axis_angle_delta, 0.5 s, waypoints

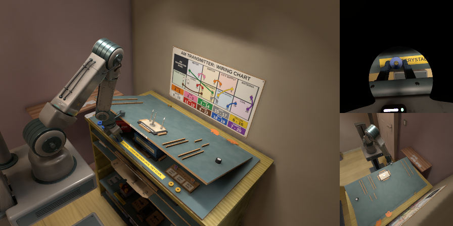R 437 149 845, 34 1 -94, 2 -100 0, 34. Base. Camera -61 -739 1700, 59 58 -56, 73 -68 7

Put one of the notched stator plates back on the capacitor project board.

position: -0.8 -0.1 2.5; gripper: 3.7
base: 0.0 0.0 0.0
